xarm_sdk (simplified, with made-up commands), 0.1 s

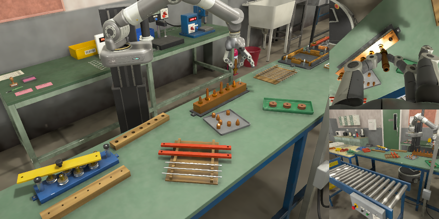R 95 671 192, 0 6 -100, 9 99 6, 9, tips 0 -17 174, 30 103 173, 0 15 177, -30 95 176. Base. Camera 1590 191 801, -87 2 -50, 7 99 -9
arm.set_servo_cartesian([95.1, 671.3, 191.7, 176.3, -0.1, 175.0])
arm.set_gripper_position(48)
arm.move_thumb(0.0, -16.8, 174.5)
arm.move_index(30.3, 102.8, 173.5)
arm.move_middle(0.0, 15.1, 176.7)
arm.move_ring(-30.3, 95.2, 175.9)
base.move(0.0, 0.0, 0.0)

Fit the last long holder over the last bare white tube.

arm.set_servo_cartesian([79.9, 703.3, 177.4, 175.6, -0.3, 175.5])
arm.set_gripper_position(0)
arm.move_thumb(0.0, 5.7, 163.4)
arm.move_index(30.3, 107.7, 170.1)
arm.move_middle(0.0, -20.9, 156.7)
arm.move_ring(-30.3, 94.9, 176.1)
